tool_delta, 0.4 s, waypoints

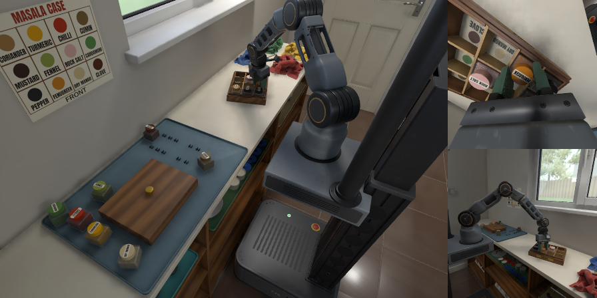R 192 638 1152, 18 98 13, 58 0 -82, 39. Base. Camera 703, 1 69 72, 100 -2 0

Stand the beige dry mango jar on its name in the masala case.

R500500495500500500512 B500500500
